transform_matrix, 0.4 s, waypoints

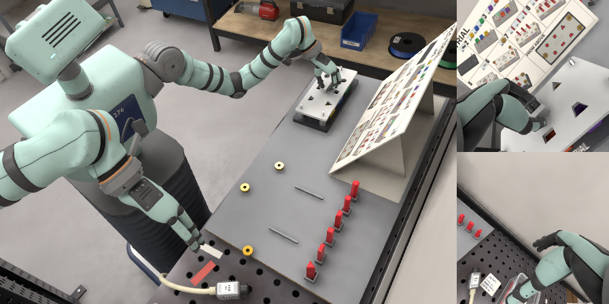R 525 -110 367, 0 0 -100, 100 0 0, 81, tips 13 -10 103, 18 89 104, 3 89 105. L 410 566 82, 4 3 -100, -99 -12 -5, 16, tips 12 -25 105, 18 -53 106, 4 -53 105. Base. Camera 823 -190 866, -51 38 -78, 75 64 -18
right matrix: -0.001 1.000 0.001 0.525 1.000 0.001 -0.002 -0.110 -0.002 0.001 -1.000 0.367; gripper: 0.081; thumb: 0.013 -0.010 0.103; index: 0.018 0.089 0.104; middle: 0.003 0.089 0.105
left matrix: 0.119 -0.992 0.043 0.410 -0.993 -0.118 0.026 0.566 -0.020 -0.046 -0.999 0.082; gripper: 0.016; thumb: 0.012 -0.025 0.105; index: 0.018 -0.053 0.106; middle: 0.004 -0.053 0.105
base: 0.000 0.000 0.000

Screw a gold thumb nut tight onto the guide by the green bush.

left matrix: 0.119 -0.992 0.043 0.410 -0.993 -0.118 0.025 0.567 -0.020 -0.046 -0.999 0.086; gripper: 0.017; thumb: 0.012 -0.024 0.105; index: 0.018 -0.055 0.106
